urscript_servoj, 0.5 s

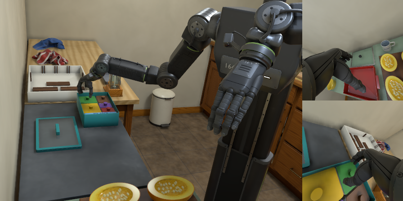R joints -17 27 61 83 9 -65 33, 172 -721 951, -1 0 -100, 6 -100 0, 51, tips 12 8 104, 20 71 105, 6 71 105, -8 35 54, -18 33 49. L joints 120 37 -112 113 74 -69 80, 528 99 1276, 0 0 -100, -100 0 0, 81, tips 13 10 103, 18 -89 104, 3 -90 105, -11 -90 102, -24 -88 86. Torso joints 915. Base. Camera 1021 268 1511, -75 -53 -40, -61 78 12
servoj([-0.3049, 0.4645, 1.0653, 1.4447, 0.1560, -1.1320, 0.5681]) # right
rq_move(95) # right
set_thumb([0.012, 0.008, 0.104]) # right
set_index([0.020, 0.071, 0.105]) # right
set_middle([0.006, 0.071, 0.105]) # right
set_ring([-0.008, 0.035, 0.054]) # right
set_little([-0.018, 0.033, 0.049]) # right
servoj([2.1006, 0.6420, -1.9492, 1.9643, 1.2986, -1.2005, 1.3911]) # left
rq_move(0) # left
set_thumb([0.013, 0.010, 0.103]) # left
set_index([0.018, -0.089, 0.104]) # left
set_middle([0.003, -0.090, 0.105]) # left
set_ring([-0.011, -0.090, 0.102]) # left
set_little([-0.024, -0.088, 0.086]) # left
set_torso([0.915])
set_base([0.000, 0.000, 0.0000])

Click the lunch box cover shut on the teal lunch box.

servoj([-0.2882, 0.5173, 0.8726, 1.5206, 0.3407, -1.1005, 0.3568]) # right
rq_move(110) # right
set_thumb([0.012, 0.010, 0.105]) # right
set_index([0.020, 0.069, 0.106]) # right
set_middle([0.005, 0.068, 0.105]) # right
set_ring([-0.008, 0.034, 0.055]) # right
servoj([2.0999, 0.6423, -1.9497, 1.9653, 1.2972, -1.1999, 1.3924]) # left
set_base([0.000, 0.000, 0.0002])
